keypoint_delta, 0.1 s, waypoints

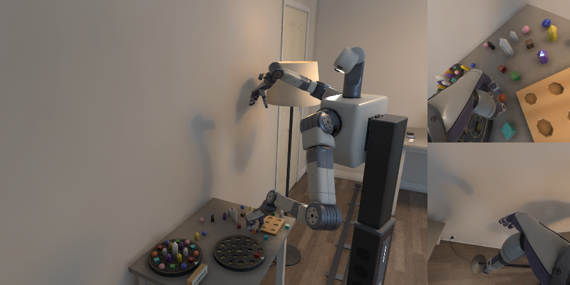R 251 314 1724, 0 100 0, -66 0 75, 96, tips 15 -12 123, 21 106 124, 4 106 125, -13 107 122, -28 104 102. L 180 856 1289, 0 100 0, 92 0 -40, 9, tips 15 -29 124, 16 -62 124, 7 -44 69, -10 -40 61, -21 -40 55. Camera 886, -1 30 95, 100 2 0

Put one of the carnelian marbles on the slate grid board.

R500500500499500499501500501 L500486491493500504509500498t501486496i502511496m500500498r500500498l501500499
